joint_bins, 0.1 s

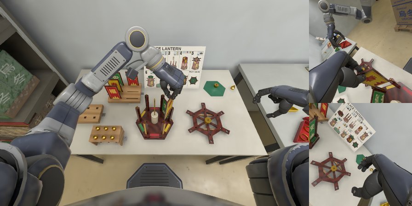R joints 94 48 -44 110 71 -104 -24, 348 -431 333, 0 1 -100, 97 26 1, 52, tips 15 13 124, 24 80 125, 7 80 125, -10 41 66, -21 39 59. L joints 12 66 -56 89 93 -90 -43, 385 -68 357, -3 -10 -99, 39 92 -10, 0, tips 16 -39 124, 17 -54 126, 6 -45 64, -10 -43 57, -21 -41 52. Torso joints 682. Base. Head 0 57. Camera 103 -2 749, 54 0 -84, 0 -100 0

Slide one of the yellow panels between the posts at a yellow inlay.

128 128 128 128 128 128 128 139 128 128 128 128 128 128 128 128 128 128 128 128 128 128 128 128 127 128 129 127 129 129 0 128 128 128 128 128 128 128 128 128 128 128 128 128 128 128 128 128 128 128 128 128
